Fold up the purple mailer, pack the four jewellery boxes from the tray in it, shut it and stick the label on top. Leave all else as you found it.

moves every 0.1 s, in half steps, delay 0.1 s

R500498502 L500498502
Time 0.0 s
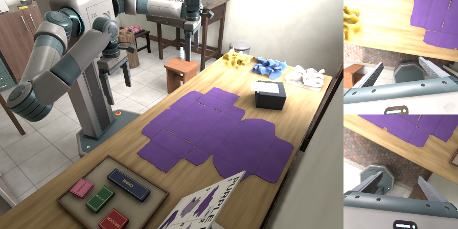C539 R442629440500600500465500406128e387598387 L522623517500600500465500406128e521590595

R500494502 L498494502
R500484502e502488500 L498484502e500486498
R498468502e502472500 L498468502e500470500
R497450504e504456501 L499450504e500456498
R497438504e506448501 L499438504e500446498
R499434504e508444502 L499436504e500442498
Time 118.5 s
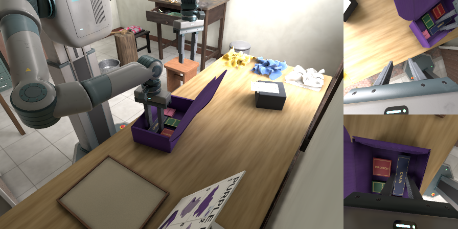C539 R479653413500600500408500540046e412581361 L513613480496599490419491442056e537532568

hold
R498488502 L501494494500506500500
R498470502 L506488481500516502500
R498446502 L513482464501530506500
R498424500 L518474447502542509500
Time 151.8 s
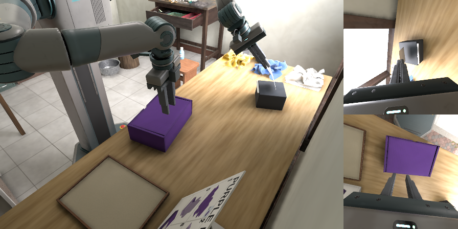C539 R494617399505599511545488588035e414543354 L597610458566575490427567517000e537526542

hold
hold
hold
hold
L471496492500502500500
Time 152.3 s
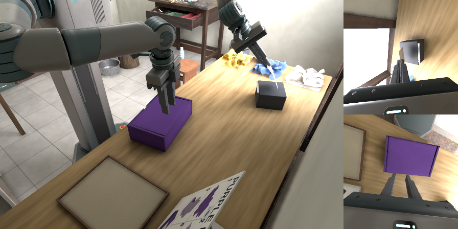C539 R494617399505599511545488588035e414543354 L597610458566574490428567517000e536525542

L438496484500504500500
L396496470500506500500
L369498463500508500500e493488470
L349498457500510500500e492488458
L343498458500510500500e489488449
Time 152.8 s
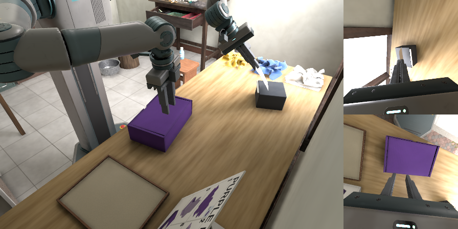C539 R494617399505599511545488588035e414544354 L578609452566574487428567520000e536523538

L342498455500510500500e487490439
L341498457500510500500e485494430
L340498455500510500500e481498419
L340498455500510500500e478498414
L340498455500510500500e471502405
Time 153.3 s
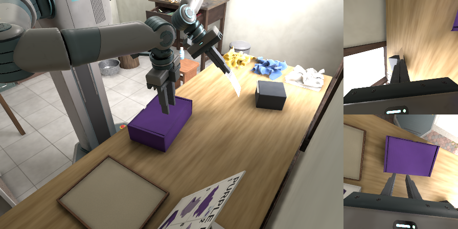C539 R494617399505599511545488588035e414543354 L546609443565574482430567525000e532521525

L341498457500510502500e466502402
L339498457502510502500e461504397
L341498457502510500500e454506391
L339498457500510500500e445506386
L342498455500510500500e440512387
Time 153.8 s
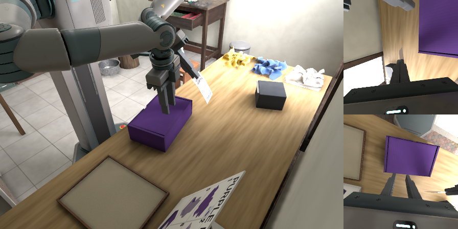C539 R494617399505599511545488588035e414544354 L512609433563574477433567531000e524521504

L352500443500510500500e430514385
L366502432
L395504423500506500500
L421504426
L453502446
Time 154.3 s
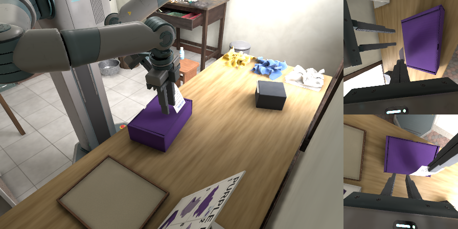C539 R494617399505599511545488588035e414544354 L490610420562574475434567534000e510525483

hold
hold
hold
hold
hold
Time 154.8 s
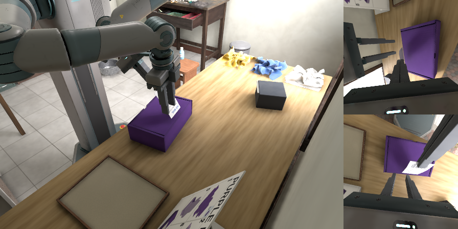C539 R494617399505599511545488588035e414544354 L487610416562574474434567534000e507526480

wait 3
R499498504 L501500504
hold
hold
L499498504
hold
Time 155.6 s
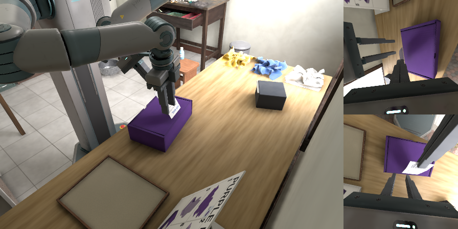C539 R494617399505599511545488588035e414544354 L487610416562574474434567534000e508526480

hold
L499512504
L497528504
L484544511
L470548517
L459552523e482540476
R499500506 L459552523e480540476
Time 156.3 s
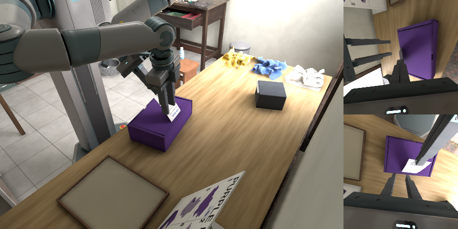C539 R494617399505599511545488588035e414544354 L485617418562574474434567534000e506532477

R500512520 L463554521e482542478
R503526537 L470554517e487544483
R507538550 L479550512e487540485
R508544556 L486544510
R505546558 L493530507
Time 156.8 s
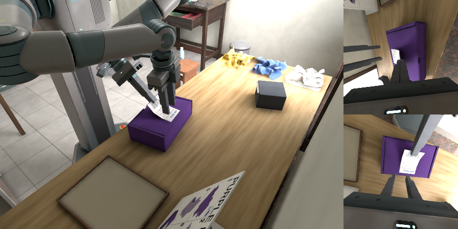C539 R495621404505599511545488588035e418546356 L479628421562574474434567534000e503539473

R504546556498500502500 L495514505
R500548543489500506500 L497504504
R495550527478500510500
R495546515478500510500
R497536507
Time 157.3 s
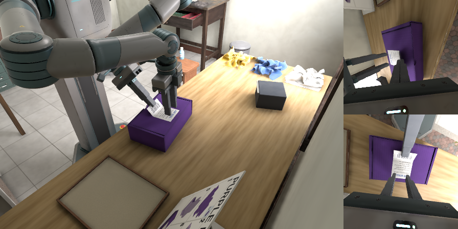C539 R495632412502600505545495589035e427550362 L478631421562574474434567534000e502541473

R497522504 L497492504
R498510502 L493488505500500500522
R500506502 L486488510
R500506502 L475492516
L463492521
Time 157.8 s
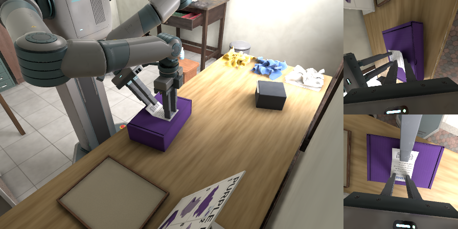C539 R495635413500600500545500589035e428551363 L477629422562574474434567534022e502540473

L458490527
R500494500 L465478542
R493480503 L489466559500500500510
R470474517e491478492 L517454581
R447474531e482482486 L540444597500498500513e557446556
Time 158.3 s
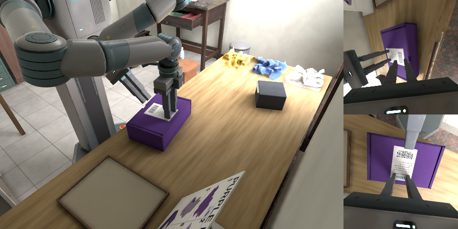C539 R494634413500600500545500589035e428550362 L472626429562574474434567534032e503539473

R443492532e482494488 L559442607e557414566
R455512524 L571444605500498500509e560404579
R475524512 L574452594
R489526506 L565460578502500500506
R497518506 L545474553
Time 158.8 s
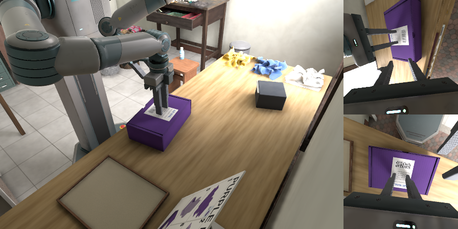C539 R486635417500600500545500589035e425551361 L484616448562574474434567533061e514524488

R499506504
R499490504
R493478507
R470470519
R446474528
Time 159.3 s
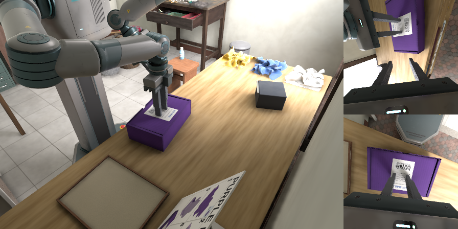C539 R485634417500600500545500589035e425550360 L488613453562574474434567534061e516522492

R443492530
R457512522
R475526514
R488530508
hold
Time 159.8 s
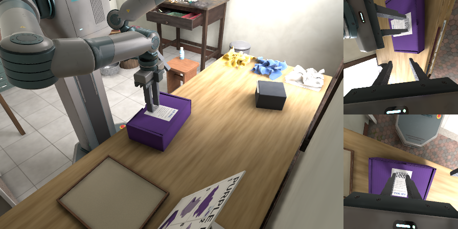C539 R477635422500600500545500589035e422552359 L488613453562574474434567534061e516522491

R497508504
R498488502
R498472502
R500470502
hold
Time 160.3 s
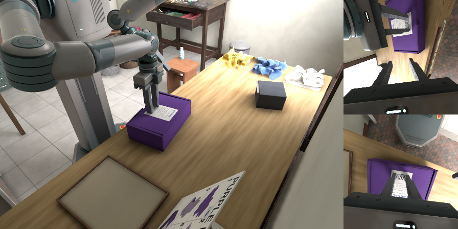C539 R477634422500600500545500589035e422551359 L488613453562574474434567534061e516522491

R499488504
hold
hold
R500498502
R498496498
R494478478504500499500e474486485
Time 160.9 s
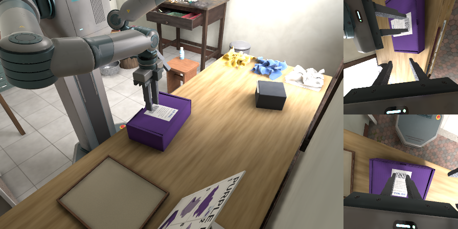C539 R477632422500600500545500589035e422550359 L488613453562574474434567534061e516522491

R487458453507500497512e443470467
R479430421511500494500
R470414401514500492520
R471410399514500492500
R476422414514500492513
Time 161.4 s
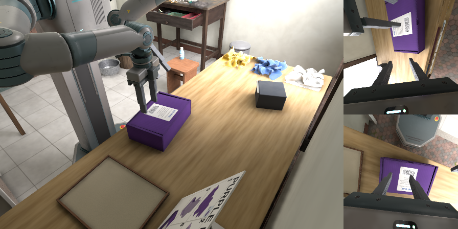C539 R474622409503600506545493589067e404543350 L488613453562574474434567534061e516522492

R484448444
hold
R498488491
hold
hold
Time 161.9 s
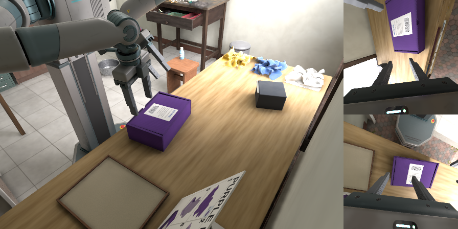C539 R471613399506599511545487588080e396541347 L488613453562574474434567534061e517522492

hold
hold
hold
hold
hold
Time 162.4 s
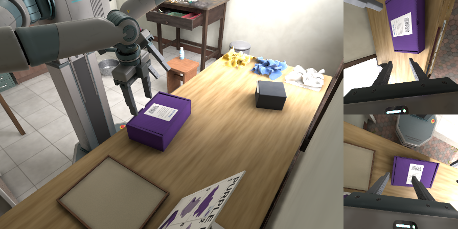C539 R471613399506599511545488588080e396541347 L488613453562574474434567534061e516522492

hold
hold
hold
hold
hold
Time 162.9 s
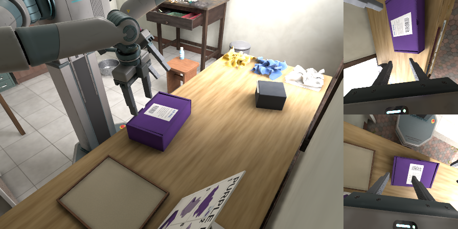C539 R471613399506599511545488588080e396541347 L488613453562574474434567534061e516522492

done
